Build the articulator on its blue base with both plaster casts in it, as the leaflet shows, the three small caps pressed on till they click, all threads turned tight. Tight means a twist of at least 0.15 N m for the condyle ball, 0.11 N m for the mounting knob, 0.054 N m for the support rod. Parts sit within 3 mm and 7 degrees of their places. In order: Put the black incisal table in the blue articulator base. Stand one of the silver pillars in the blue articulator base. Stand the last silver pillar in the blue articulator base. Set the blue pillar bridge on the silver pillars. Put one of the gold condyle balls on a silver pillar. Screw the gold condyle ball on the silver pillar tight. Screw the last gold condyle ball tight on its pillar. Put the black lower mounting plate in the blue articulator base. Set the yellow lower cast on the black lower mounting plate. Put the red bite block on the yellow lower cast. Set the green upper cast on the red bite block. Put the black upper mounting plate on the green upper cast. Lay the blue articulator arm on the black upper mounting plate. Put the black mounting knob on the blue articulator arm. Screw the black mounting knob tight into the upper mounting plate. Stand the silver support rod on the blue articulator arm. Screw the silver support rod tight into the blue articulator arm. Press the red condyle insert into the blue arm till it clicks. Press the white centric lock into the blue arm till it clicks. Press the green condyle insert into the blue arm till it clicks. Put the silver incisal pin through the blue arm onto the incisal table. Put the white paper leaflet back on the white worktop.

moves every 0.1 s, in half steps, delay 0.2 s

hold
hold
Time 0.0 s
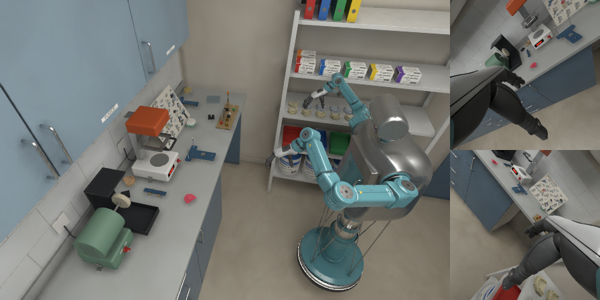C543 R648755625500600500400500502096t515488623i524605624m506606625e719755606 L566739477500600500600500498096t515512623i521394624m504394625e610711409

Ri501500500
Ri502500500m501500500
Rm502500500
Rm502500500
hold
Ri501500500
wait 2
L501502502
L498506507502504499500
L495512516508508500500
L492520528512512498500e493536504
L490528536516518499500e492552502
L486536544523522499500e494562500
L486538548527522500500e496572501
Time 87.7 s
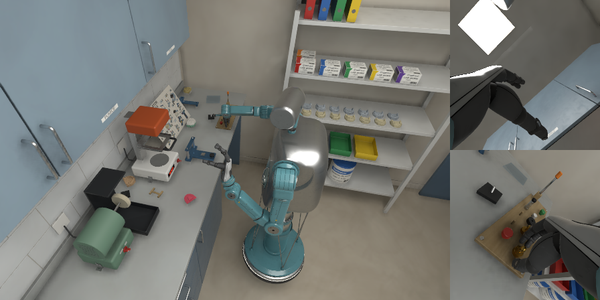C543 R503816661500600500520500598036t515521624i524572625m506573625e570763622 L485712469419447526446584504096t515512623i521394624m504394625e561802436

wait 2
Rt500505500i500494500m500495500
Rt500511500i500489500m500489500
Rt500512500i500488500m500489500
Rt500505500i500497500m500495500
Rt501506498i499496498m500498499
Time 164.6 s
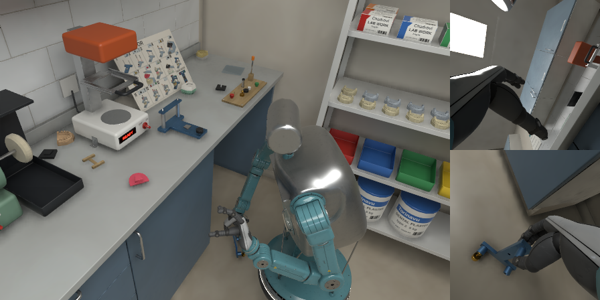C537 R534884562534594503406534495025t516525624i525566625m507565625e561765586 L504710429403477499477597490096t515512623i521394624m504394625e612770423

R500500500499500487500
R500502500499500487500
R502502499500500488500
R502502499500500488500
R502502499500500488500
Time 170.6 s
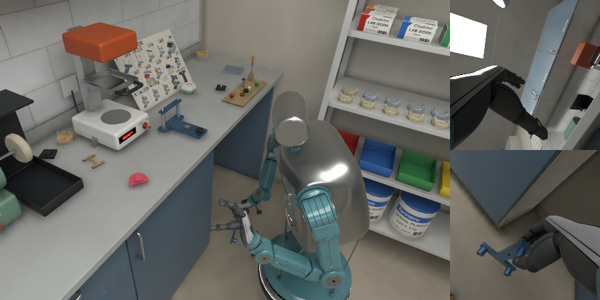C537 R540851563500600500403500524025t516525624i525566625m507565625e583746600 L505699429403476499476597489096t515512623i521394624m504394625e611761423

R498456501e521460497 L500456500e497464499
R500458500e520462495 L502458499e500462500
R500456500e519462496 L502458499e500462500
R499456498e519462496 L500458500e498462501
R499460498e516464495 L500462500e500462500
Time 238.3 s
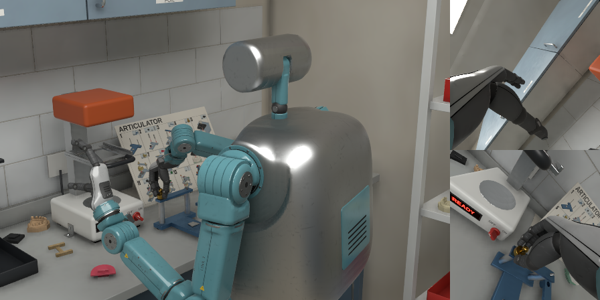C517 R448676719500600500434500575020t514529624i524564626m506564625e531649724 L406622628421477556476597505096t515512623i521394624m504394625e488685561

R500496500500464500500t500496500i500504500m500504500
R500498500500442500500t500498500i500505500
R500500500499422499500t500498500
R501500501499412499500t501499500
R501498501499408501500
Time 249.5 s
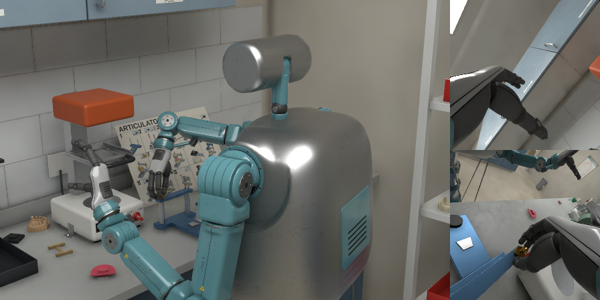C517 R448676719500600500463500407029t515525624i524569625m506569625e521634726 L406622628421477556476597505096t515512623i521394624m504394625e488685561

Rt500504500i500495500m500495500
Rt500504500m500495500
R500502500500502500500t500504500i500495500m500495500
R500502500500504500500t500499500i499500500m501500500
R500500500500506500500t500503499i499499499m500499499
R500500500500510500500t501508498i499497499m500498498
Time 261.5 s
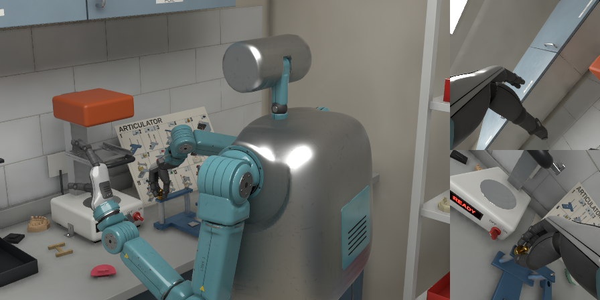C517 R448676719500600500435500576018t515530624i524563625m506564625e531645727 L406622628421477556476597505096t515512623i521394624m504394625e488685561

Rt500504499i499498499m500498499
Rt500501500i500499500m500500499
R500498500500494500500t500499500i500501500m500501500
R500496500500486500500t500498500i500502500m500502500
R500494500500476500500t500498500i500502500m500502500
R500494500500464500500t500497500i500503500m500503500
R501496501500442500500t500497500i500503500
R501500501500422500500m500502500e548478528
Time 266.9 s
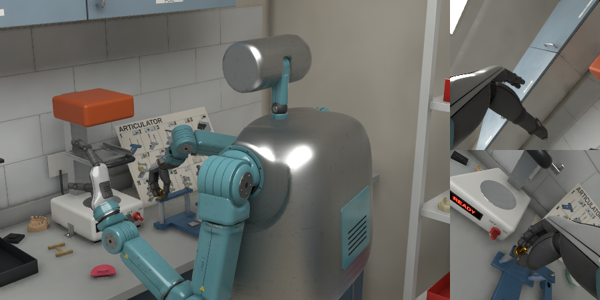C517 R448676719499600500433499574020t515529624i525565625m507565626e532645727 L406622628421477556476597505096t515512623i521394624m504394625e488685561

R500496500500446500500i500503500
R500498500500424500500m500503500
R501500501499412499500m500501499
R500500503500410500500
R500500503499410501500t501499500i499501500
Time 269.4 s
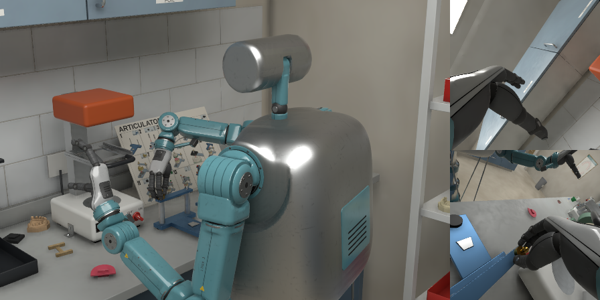C517 R448676719500600500461500408020t515528625i524563625m507563626e523634727 L406622628421477556476597505096t515512623i521394624m504394625e488685561

R500502500500520500500t501511497i500497499m499497498
R501500501500554500500t501511497m499496498e556512524
R500500500500588500500
R501500499501600501500t501508498
R501500499500600503500t501508498i499497499m500495498
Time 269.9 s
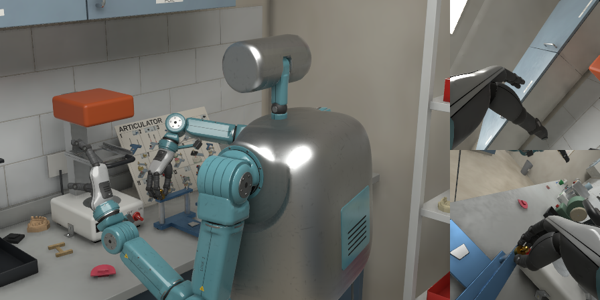C517 R448677719501600501428501430017t515531624i524563625m506564625e533636732 L406622628421477556476597505096t515512623i521394624m504394625e488685561

R501500499499602501500e541524502
R500500500499604501500
R500500500499606501500
R500500500500606500500
R500500500500606500500
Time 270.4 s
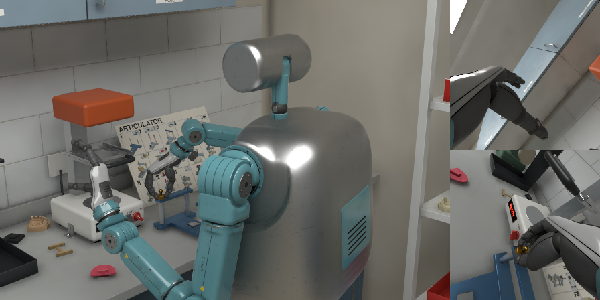C517 R449677719500600500402500518017t515531624i524563625m506564625e542642733 L406622628421477556476597505096t515512623i521394624m504394625e488685561

R500500500500602500500e438516467
R500500500500568500500
hold
Rt500506499
Rt500504499i499498499m500496499
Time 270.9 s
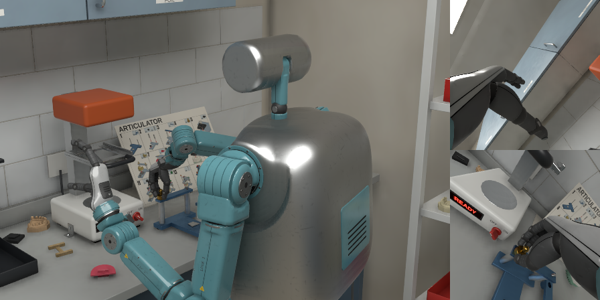C517 R448677719499600500436500577017t516531624i524563625m506564625e531646726 L406622628420477556476597505096t515512623i521394624m504394625e488685561

R501500501
Rt500502500i500499500m500499500
Rt500500499i501500500m500501500
R501498501500494500500t500499500i500501500m500501500
R500496500500488500500t500498500i500502500m500502500
R500494500500478500500t500498500i500503500m500503500
R500494500500466500500t500498500i500503500
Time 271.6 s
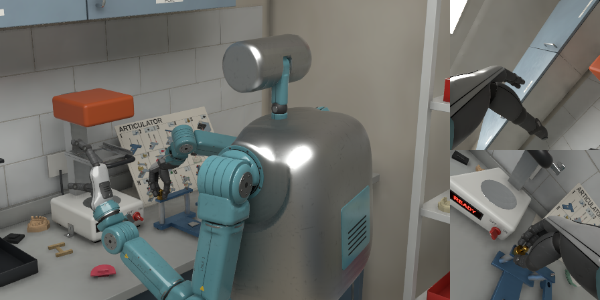C517 R449676719500600500432500574021t516529624i524565625m506565625e532645727 L406622628421477556476597505096t515512623i521394624m504394625e488685561

R500498500500444500500t500497500m500502500
R500500500500422500500
R501500501500412500500m500501500
R501498501499410501500i500501501
R499498501499410501500t500499501
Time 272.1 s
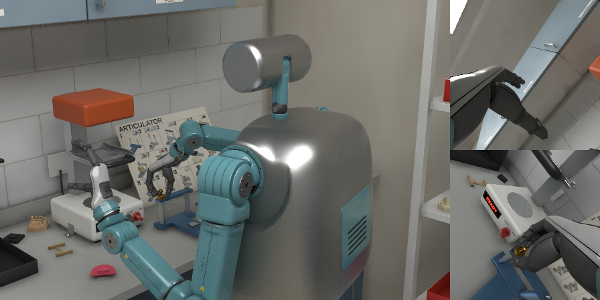C517 R449676719500600501403500525027t516526624i524568625m506568625e541642732 L406622628421477556476597505096t515512623i521394624m504394625e488685561

R499500501500410500500i500501500
R499500501500410500500
R500500500497410500500
R500498500499408501500
R499500499500410500500
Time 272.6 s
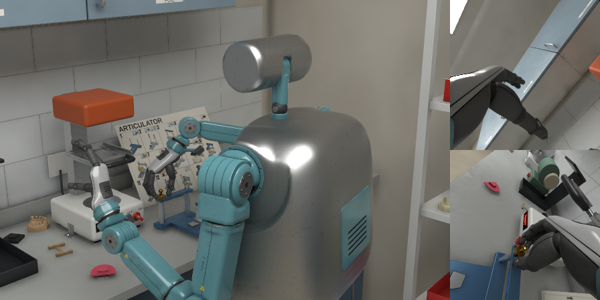C517 R449676719500600500417500445029t515525625i524569625m506569625e537638733 L406622628421477556476597505096t515512623i521394624m504394625e488685561

R499502499500430500500
R499502499500452500500
R500504500503470500500
R501504501503484500500
hold
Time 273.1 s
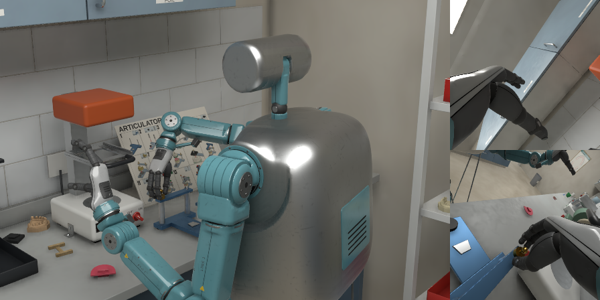C517 R448676719499600500460499408029t516525625i524569625m506569625e523634727 L406622628420477556476597505096t515512623i521394624m504394625e488685561

R500500500500498500500
hold
hold
R497502500t500504500i500498500m500497500
Rt500507500i500495500m500495500
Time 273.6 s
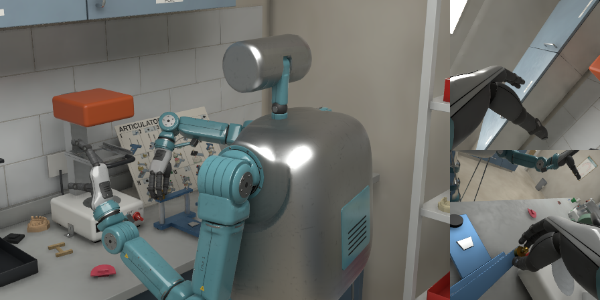C517 R449676719500600500463500407029t516525625i524569625m506569625e522634727 L406622628421477556476597505096t515512623i521394624m504394625e488685561

R500502500501502499500m500495500
R500502500t499505499i500495500m500495500
R500502500500502500500t500502499m500499500
R500500500500506500500t500506499i500499500m500498499
R500500500500512500500t501510497i499498499m500497498
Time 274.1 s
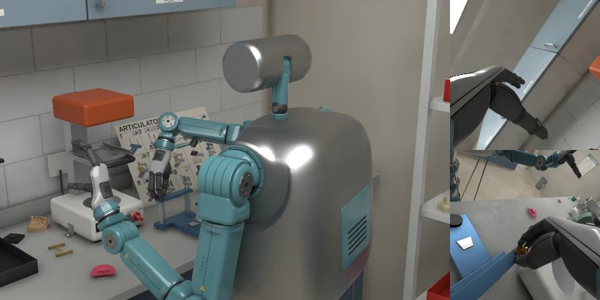C517 R448677719500600500462500408019t515529625i524563625m506564626e522634727 L406622628421477556476597505096t515512623i521394624m504394625e488685561

R500500500500522500500t501511497m500496498
R499502499500554500500t501508498e552512523
R499500499500586500500m500497499
R501500499499598501500
R501500499499600501500t501509498i499496499m500497499
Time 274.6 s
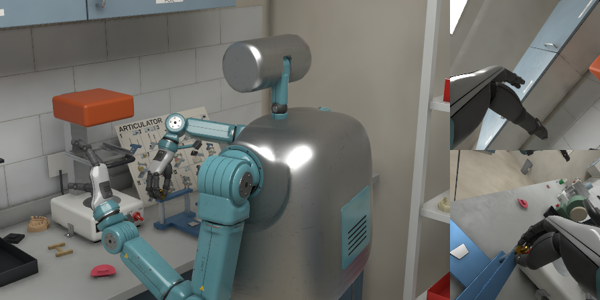C517 R448677719501600501429501430017t515531624i524564625m506563625e533636732 L406622628421477556476597505096t515512623i521394624m504394625e488685561

R500502497499602501500t501510497m500496499e541524502
R500500497499604501500t502510497
R499500499499606501500
R499500499500606500500m500495498
R499500499500606500500
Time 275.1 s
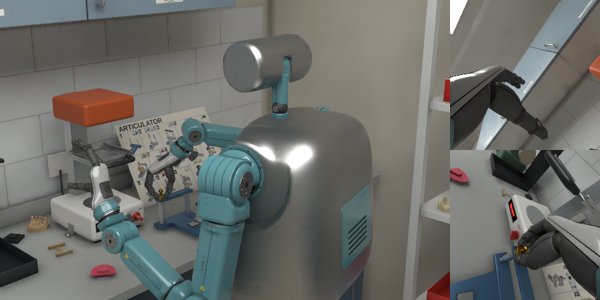C517 R449677719500600500402500518017t514532624i524564625m507563625e542642733 L406622628421477556476597505096t515512623i521394624m504394625e488685561

R499500499500602500500e436516466
R499500499501568499500
R500500500501526499500
hold
hold
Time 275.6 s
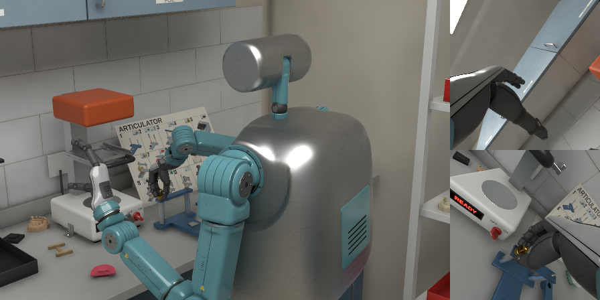C517 R448677719499600500435499576017t514532624i524564625m507563625e531645726 L406622628421477556476597505096t515512623i521394624m504394625e488685561

hold
Rt503508498m499496499
Rt501503499i500499499m500499499
R500498500500494500500t500499500i500501500m500501500
R500496500500488500500t500499500i500501500
R500494500500476500500t500498500i500502500m500502500
R500494500500464500500t500498500i500502500m500502500
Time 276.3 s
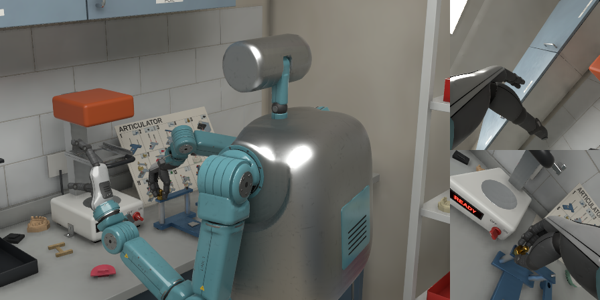C517 R448676719500600500432500573020t514530624i524565625m506565625e532645727 L406622628421477556476597505096t515512623i521394624m504394625e488685561

R500496500499442499500t500496500i500504500m500504500
R500500500499422499500t500496500i500502500
R501500501500412500500t501497500
R501500501499410501500
R500500503497410500500
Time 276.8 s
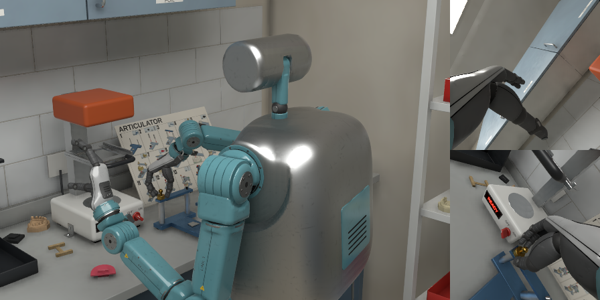C517 R448676719501600501403501523028t514525624i524569625m506569625e541641732 L406622628421477556476597505096t515512623i521394624m504394625e488685561

R499500501497410500500
R499498501499410501500
R499498501500410500500
R499498501500408500500
R499500499500412500500
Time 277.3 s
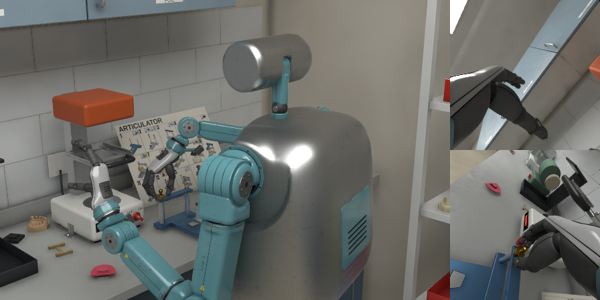C517 R448676719501600500418501443029t515525624i524569625m506569625e536637733 L406622628421477556476597505096t515512623i521394624m504394625e488685561

R500502497499432501500
R501504499500452500500
R501504501501472499500
R499504501503486500500
hold
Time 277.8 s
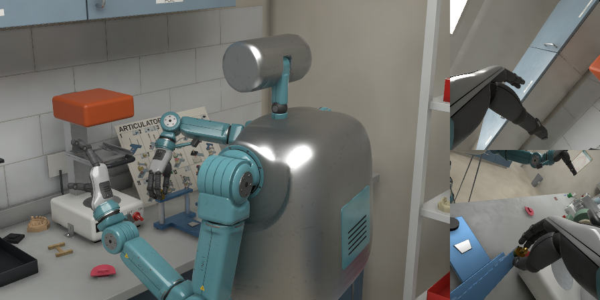C517 R448676719500600500460500408029t515525624i524569625m506569625e522634727 L406622628420477556476597505096t515512623i521394624m504394625e488685561

R500500500500498500500
hold
R500500500
Rt500503500i500498500m500497500
R501502501500502500500t500505500i500496500m500495500
Rt500505500i500496500m500495500
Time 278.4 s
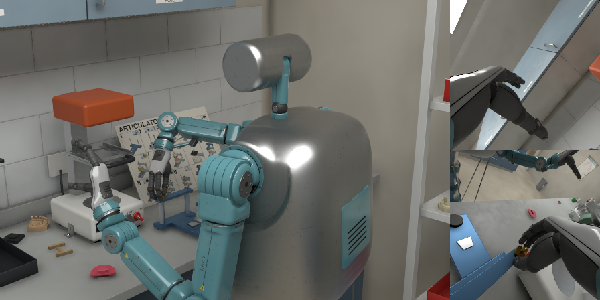C517 R448676719500600500463500407028t515525624i524568625m506569625e522633726 L406622628421477556476597505096t515512623i521394624m504394625e488685561

R500502500500502500500t500505500i500496500m500495500
Rt500499500i500496500m500496500
R500500500500502500500t500502499i499500500m500499499
R500502500500506500500t501507498i500499499m500498498
R501502501500512500500t501511497i500498499m500497498
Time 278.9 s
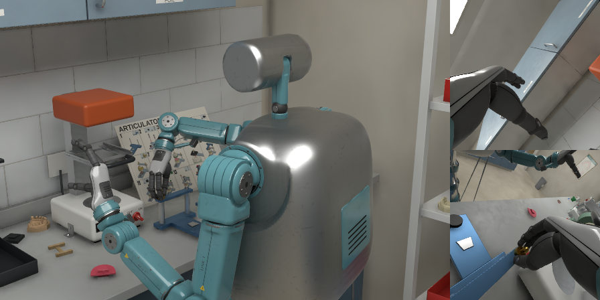C517 R448677719500600500462500408020t515528625i524563625m507563626e522634727 L406622628421477556476597505096t515512623i521394624m504394625e488685561

R500500500500522500500i500497499m500496498
R500500500500554500500m499495499e553512525
R500500500501586501500
R501500499501600501500
R501500499499600501500i499497499m500495498
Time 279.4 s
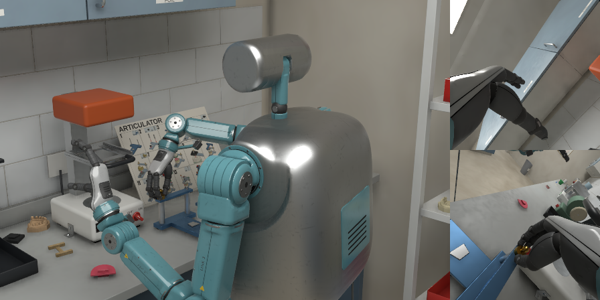C517 R448677719500600501428501430017t514531624i524563625m506564625e533637732 L406622628421477556476597505096t515512623i521394624m504394625e488685561

R500502500499602501500e541524502
R500500500499604501500
R501500499499606501500t505508498i499496499
R500500497500606500500
R499500499500606500500
